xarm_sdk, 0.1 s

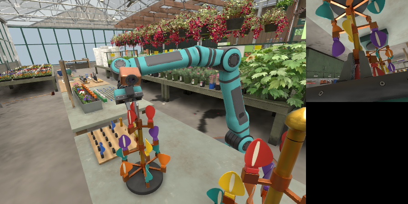R 721 -340 267, 33 58 -74, -87 50 0, 11. Base. Camera 1072 18 509, -75 -56 -35, -58 81 -5
arm.set_servo_cartesian([721.4, -339.8, 266.8, 180.0, 41.9, -119.9])
arm.set_gripper_position(85)
base.move(0.0, 0.0, 0.0)

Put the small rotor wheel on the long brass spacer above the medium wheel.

arm.set_servo_cartesian([721.9, -339.8, 260.6, 180.0, 41.9, -119.9])
arm.set_gripper_position(1)
